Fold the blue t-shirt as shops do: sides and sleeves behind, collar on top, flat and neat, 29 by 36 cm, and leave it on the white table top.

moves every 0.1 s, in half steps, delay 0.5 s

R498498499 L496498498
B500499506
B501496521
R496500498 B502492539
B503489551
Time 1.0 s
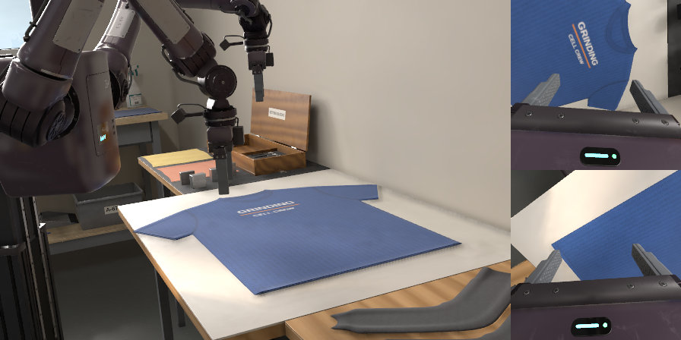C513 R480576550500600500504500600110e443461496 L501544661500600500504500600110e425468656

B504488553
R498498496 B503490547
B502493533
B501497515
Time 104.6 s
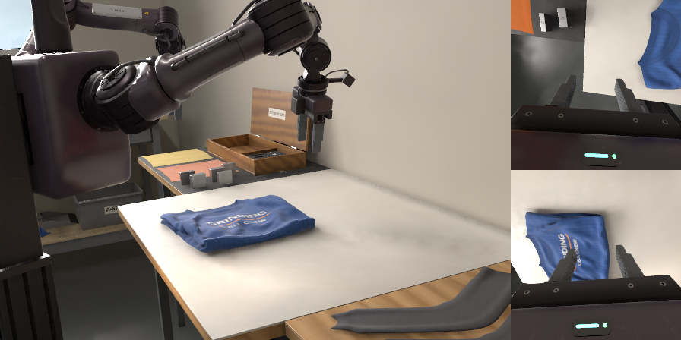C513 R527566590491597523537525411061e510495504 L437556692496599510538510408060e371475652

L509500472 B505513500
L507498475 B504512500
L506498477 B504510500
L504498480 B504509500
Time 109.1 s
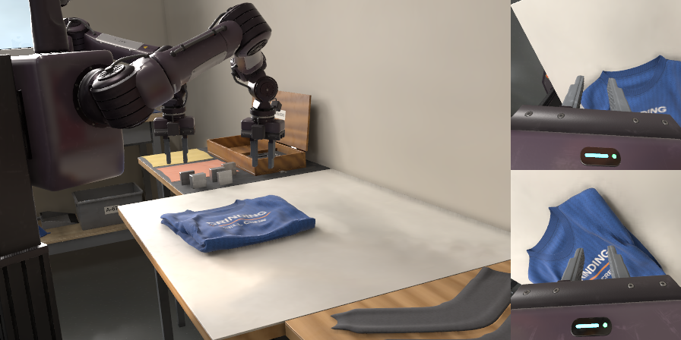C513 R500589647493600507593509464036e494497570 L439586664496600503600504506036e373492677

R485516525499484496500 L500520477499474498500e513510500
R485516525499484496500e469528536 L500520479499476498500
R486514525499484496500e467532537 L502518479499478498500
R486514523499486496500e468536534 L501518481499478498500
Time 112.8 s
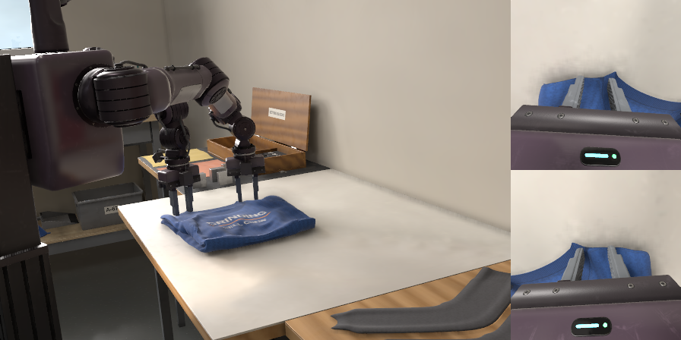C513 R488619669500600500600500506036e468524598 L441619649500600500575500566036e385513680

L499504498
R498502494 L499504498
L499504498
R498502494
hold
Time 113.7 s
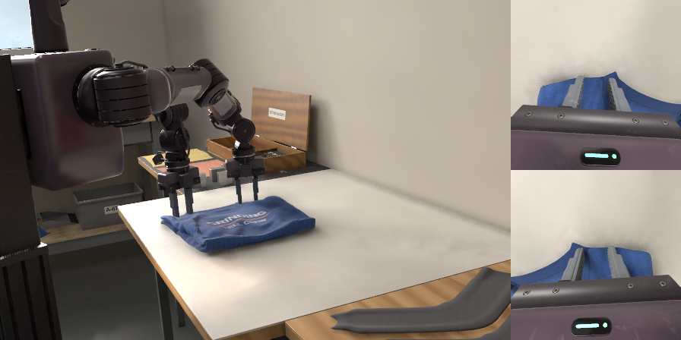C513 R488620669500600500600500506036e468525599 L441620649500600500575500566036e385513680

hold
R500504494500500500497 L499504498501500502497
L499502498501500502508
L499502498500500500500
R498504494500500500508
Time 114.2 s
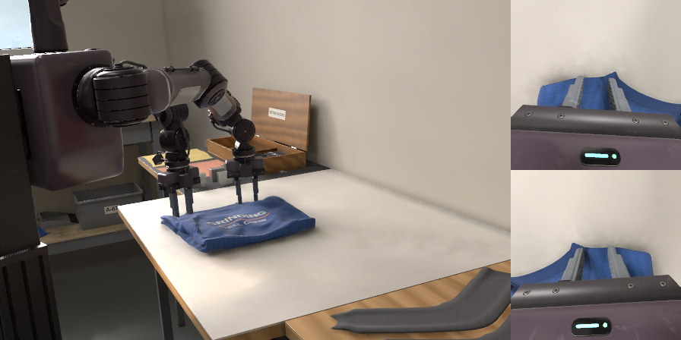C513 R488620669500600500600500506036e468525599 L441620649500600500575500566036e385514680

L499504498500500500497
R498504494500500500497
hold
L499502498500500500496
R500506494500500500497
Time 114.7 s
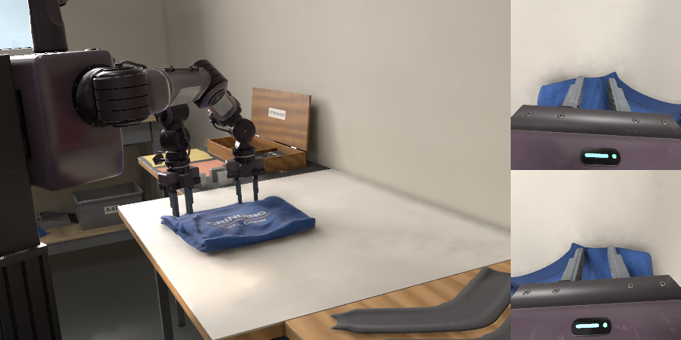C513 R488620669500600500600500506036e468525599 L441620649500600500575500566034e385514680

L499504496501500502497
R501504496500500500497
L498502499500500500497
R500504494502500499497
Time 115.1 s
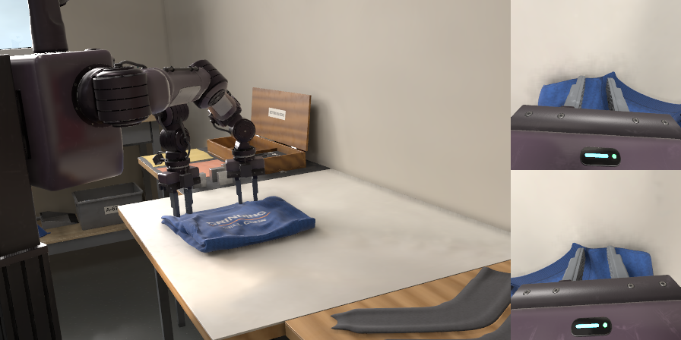C513 R487620669500600500600500506030e468525599 L441620649500600500575500566031e385514680

L499504498500500500497
R500504494500500500497
L499504496501500502497
R501506496499500498497
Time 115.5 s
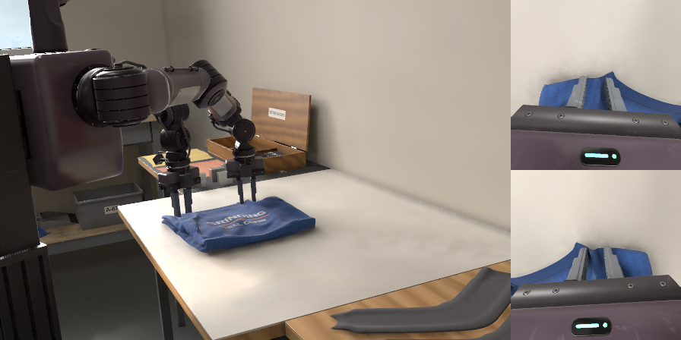C513 R487620669500600500600500506024e467526599 L441620649499600500575501566027e385514680

L497504497500500500497
R498504494500500500497
L498504499500500500497
R501506496500500500497
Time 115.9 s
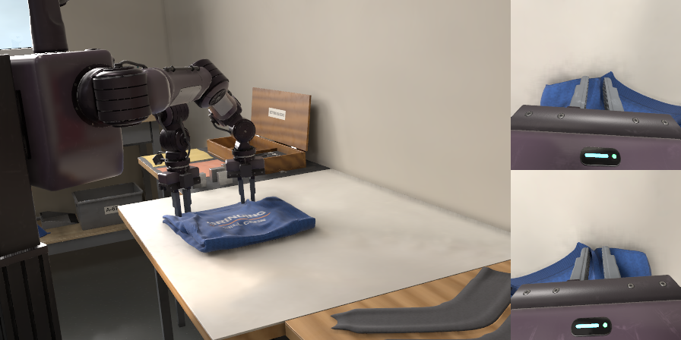C513 R487620669500600500600500506019e468525599 L441620649500600499575500566022e385514680

L499506498501500502497
R501504496502500499497
L499504498501500502497
R503506495500500500497
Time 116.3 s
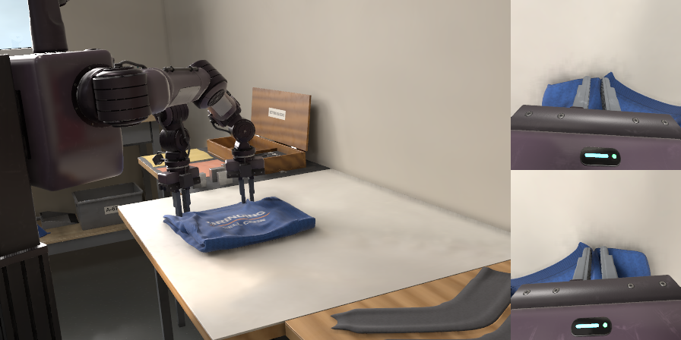C513 R487620669500600500600500506013e468525599 L441620649500600500575500566016e385514680

L497504497500500500497
hold
L497506497
hold
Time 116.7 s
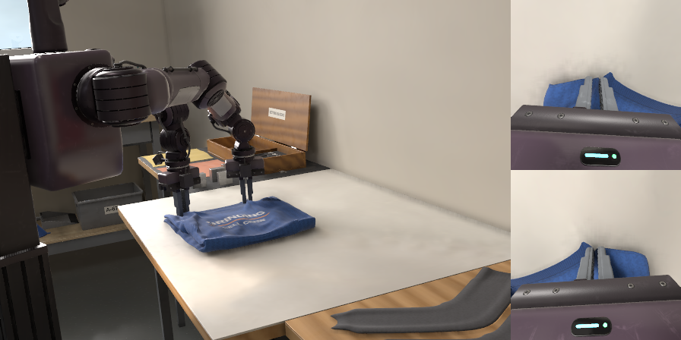C513 R487620669500600500600500506006e468525599 L441620649500600500575500566011e385514680

R501504496500500500508
L497504497501500502508
hold
R500506494502500499508
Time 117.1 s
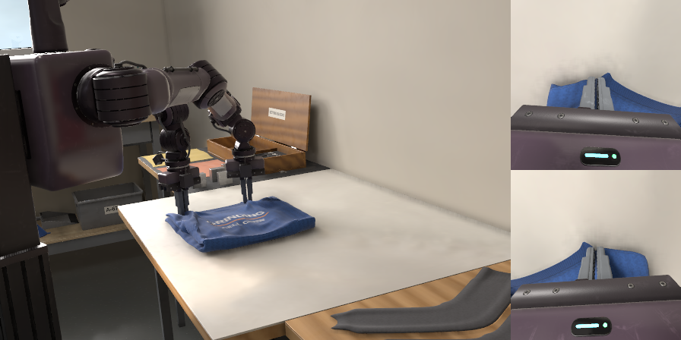C513 R487620669500600500600500506003e468526599 L441620649500600500575500567003e385514680

L497506497
R503504495
L497504497500500500508
R501504496499500498500
L497506497
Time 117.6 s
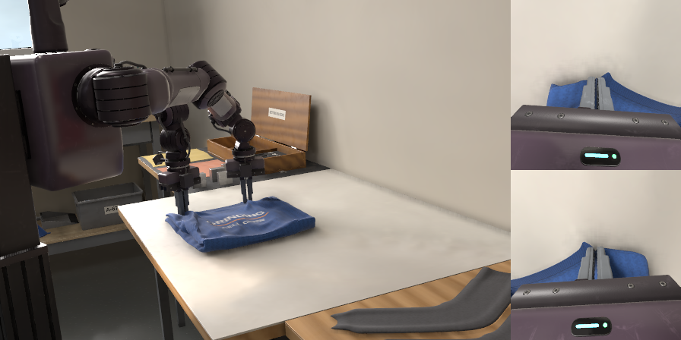C513 R487620669500600499600500506004e467526599 L441620649500600500575500567003e385514680

hold
hold
hold
hold
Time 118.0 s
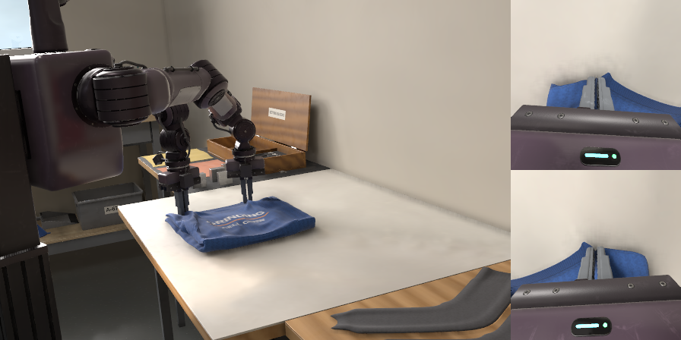C513 R487620669499600500600500506004e468525599 L441620649500600500575500567004e385514680

hold
hold
R500504494500500500490 L497506497499500502490
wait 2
L497504497
R502494491 L498494494
R502482487 L502484493
R504472484502500499500 L505474490501502502500
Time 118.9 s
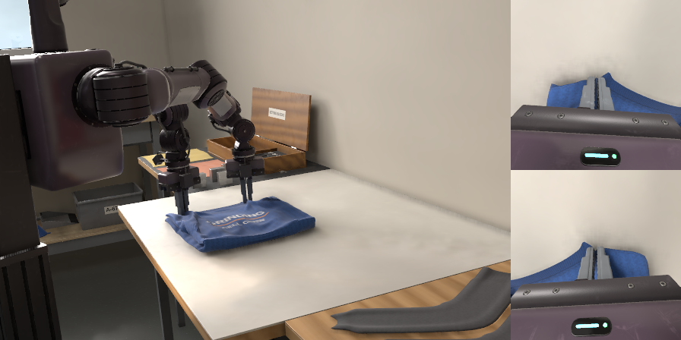C513 R487620669500600500600500506004e468525599 L441620649500600500575500567004e385514680

R503468480 L504470486
R502468479e523488487 L506470484502502501500
R504470480502498501500 L506470484502502501500
R506472477 L508470483502504501500
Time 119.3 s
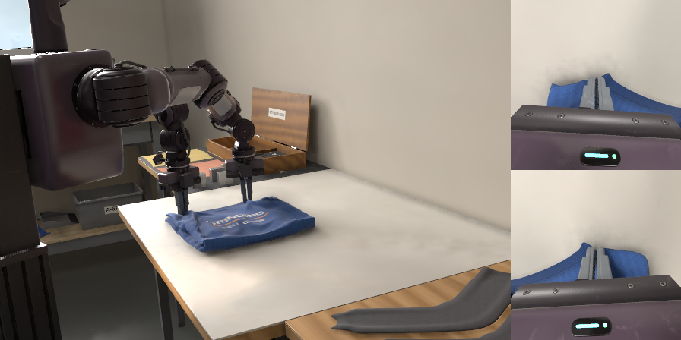C513 R487620669500600499600500506003e468525599 L441620649500600499575500567003e385514680

R507468475502496501500 L511468480502504501500
R507468473502496501500 L510468476502504501500
R508468471502496501500 L511468474502504501500
R507468469502494501500 L512470469503504503500e529476479
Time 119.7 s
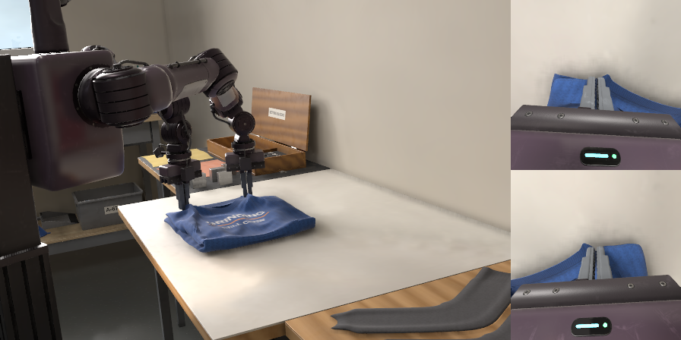C513 R488614666501600501600499506003e475519595 L443614647499600500575501566003e386511679

R509470466502494501500 L514468469503506503500e533466471
R513468465503496503500 L515468466502506501500e527460471
R512468463503496503500 L515468464502504501500e528468469
R511466461504496501500 L514468463504504501500e527476471
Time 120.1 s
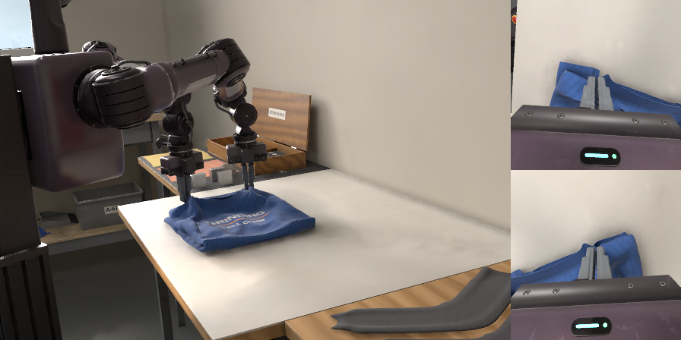C513 R489607661500600503600500509003e483513588 L445607643498600502577500564003e389507677

R511466461504494501500 L514466463504506501500e526472467
R514466463502494501500 L514466463502506501500e524464462
R514466463502496501500 L514466463502506501500e522468462
R512466463502496501500 L513466465502506501500e521476467
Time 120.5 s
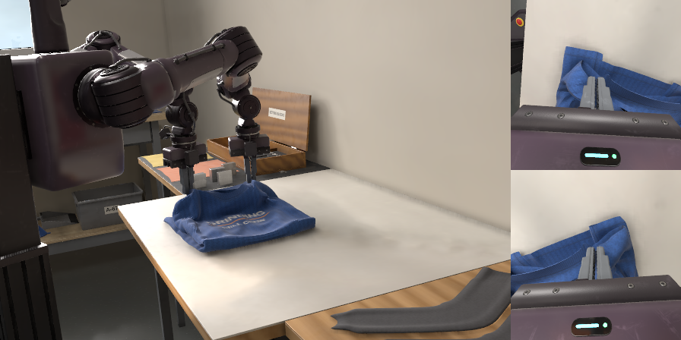C513 R492600655498600505599501513003e490507580 L448600637497600504579500561003e395500671

R511466466502494501500 L513466465502506501500e518472463
R511466467502494501500 L513466465502506501500e515466458
R511466466502494499500 L511464467502504501500e512472463
R511464467502494499500 L509464468501504502500e512480469
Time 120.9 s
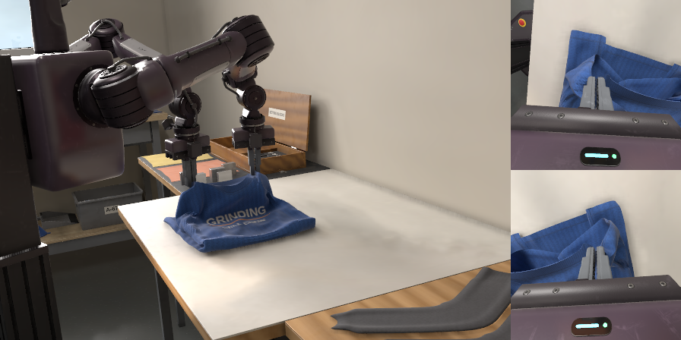C513 R495593647497600508599501517003e496502569 L451593629496600507581499558003e400493664

R511466467 L509466468501506502500e512484469
R510468470500496500500 L509468468501506502500e508476464
R510466470502494499500 L510468470502506501500e505470459
R510468470502494499500 L510468472e503474462
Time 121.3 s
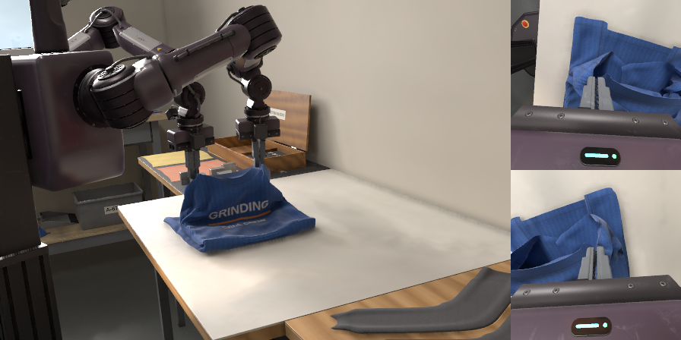C513 R498587640496599510598502520003e499498559 L454587622495599509584499555003e404486655

R508470471 L509470472500504500500
R509470472501496502500e497484476 L509470472500504500500
R507472475501494502500 L507472475501504502500
R508472477502496499500 L505474475502506501500
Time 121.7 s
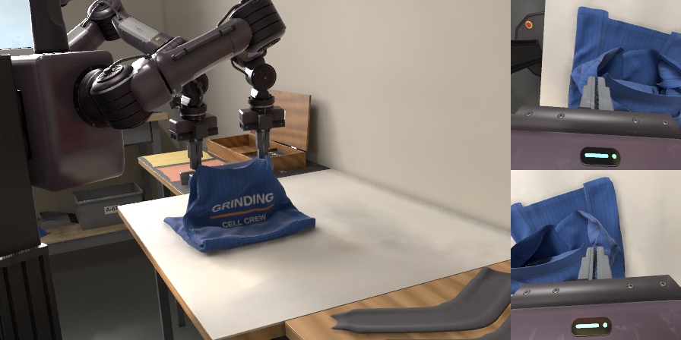C513 R501579632496599511597501524003e501494551 L457579614494599511586500551003e406481648

R508474477502496499500 L505474475
R506476477500496500500 L506476477500504500500e509500481
R506476479500496500500 L506478479501504502500e511502482
R505478482 L505480482e511502482
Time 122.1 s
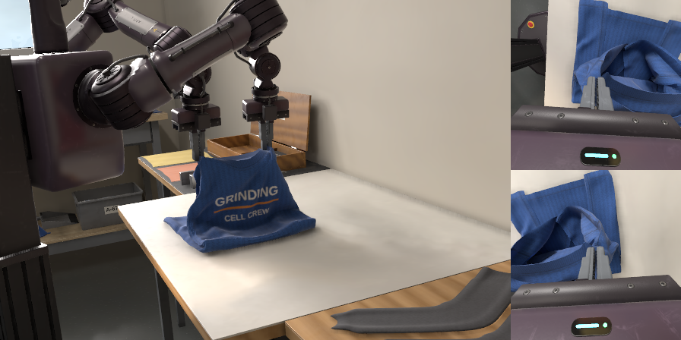C513 R504572626495599513596502527003e501491543 L460572608494599512587499549003e406476641

R503480482502498499500 L504482484500502500500e508502485
R501488489 L499488490500502500500e506504492
hold
hold
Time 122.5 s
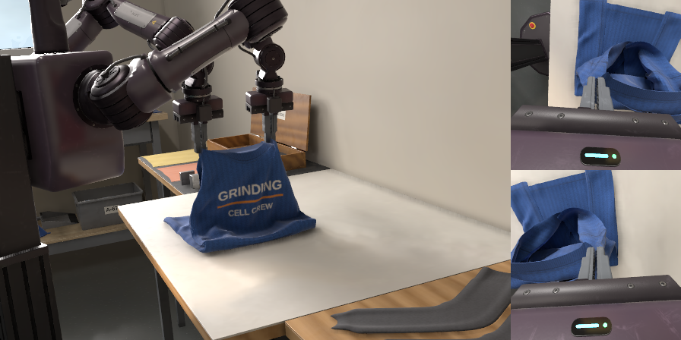C513 R506566620494599514595501530003e501489537 L462566602494599513589500546003e407475635

hold
hold
R496498499499498498500
R496498501 L494500500
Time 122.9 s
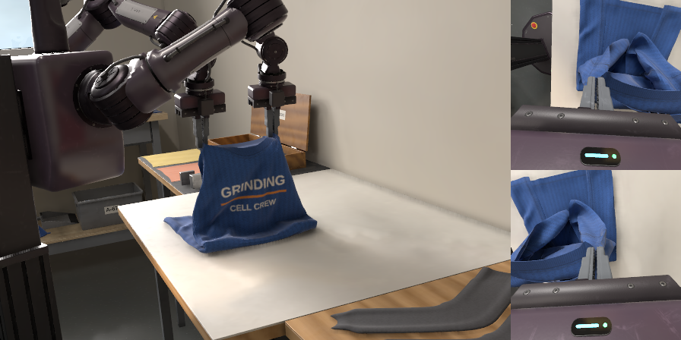C513 R507563617494599515595501532003e501488533 L464563599493599514590500545003e409475632

R497498503
hold
L496498501
hold
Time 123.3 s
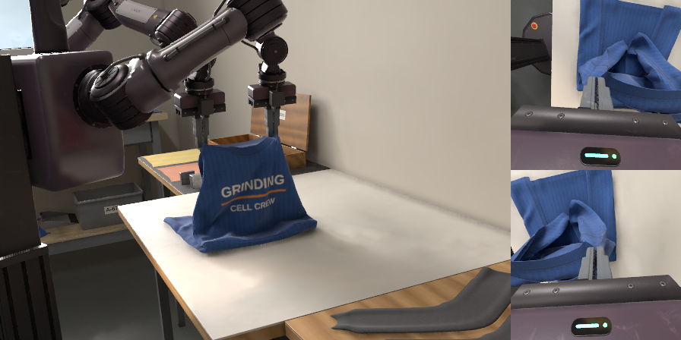C513 R507563617494599515595501532003e501488533 L464563599493599514590500545003e409475632

hold
hold
R496498501
hold
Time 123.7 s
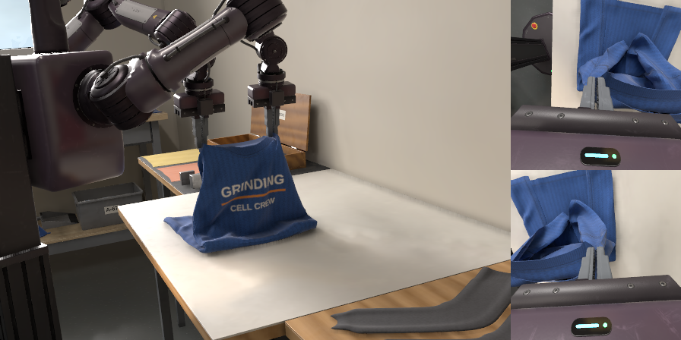C513 R507563618494599514595501532003e501488534 L463563599493599514590500545003e409475633

B499497500
B496490500
B491480500
B486469500
B483460499
B480453499
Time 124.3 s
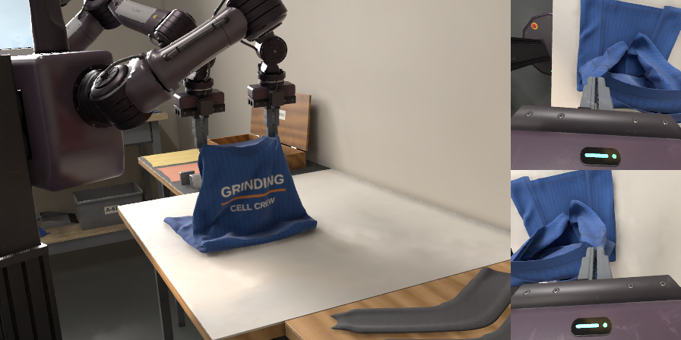C513 R507563618494599514595501532003e501488534 L463563599493599514590500545003e409475633

B478449499
B477448500
B478449500
B479451499
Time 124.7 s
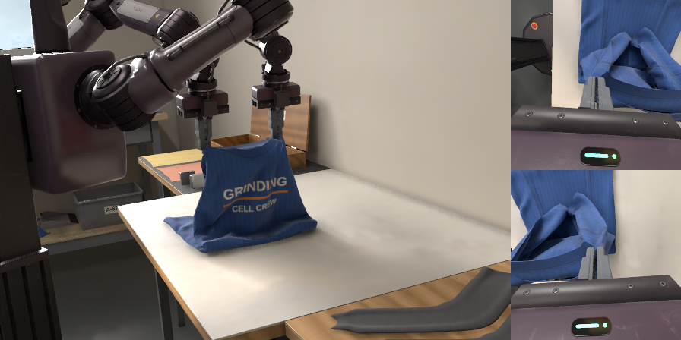C513 R510563611495599514595501532003e504488526 L466563592493599513590500545003e412475624

B482456499
B485463500
B488472500
B492483500
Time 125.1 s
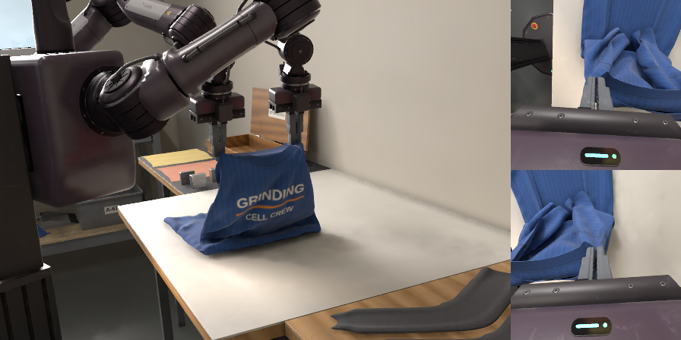C513 R520563584494599514595501532003e513488503 L477563565493599514590500544003e421475602

B497494500
hold
hold
hold
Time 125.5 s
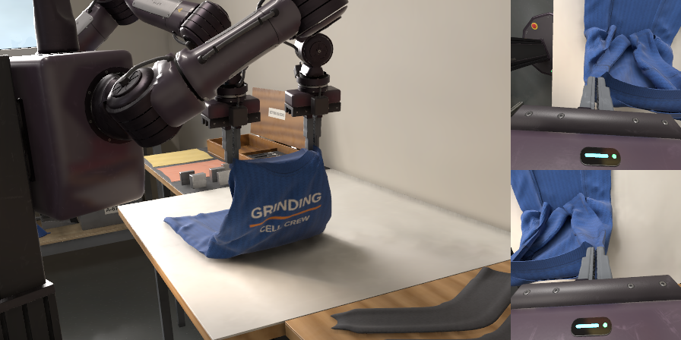C513 R528563565494599515595501532003e520487484 L484563547493599514590500544003e429475583

hold
hold
hold
hold
